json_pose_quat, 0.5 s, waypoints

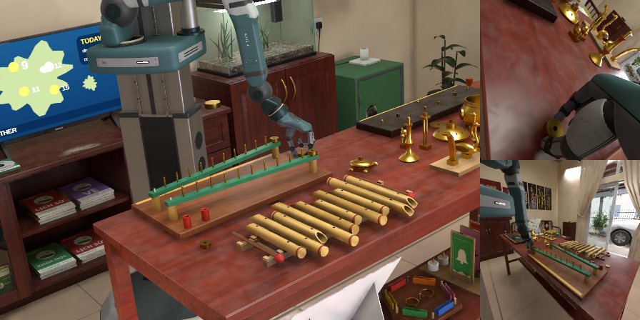R -29 517 796, 0 0 -100, -14 99 0, 13, tips 15 27 125, 15 68 125, 6 43 74. Base. Camera 1891 1069 1551, -87 -34 -36, -33 94 -10
{"arm": {"position": [-0.029, 0.517, 0.796], "rotation": [0.001, -0.072, 0.997, -0.001], "gripper": 0.013, "thumb": [0.015, 0.027, 0.125], "index": [0.015, 0.068, 0.125], "middle": [0.006, 0.043, 0.074]}, "base": [0.000, 0.000, 0.000]}

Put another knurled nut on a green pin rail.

{"arm": {"rotation": [0.000, -0.072, 0.997, -0.001], "gripper": 0.000, "thumb": [0.015, 0.038, 0.122], "index": [0.016, 0.058, 0.122], "middle": [0.006, 0.043, 0.071]}}
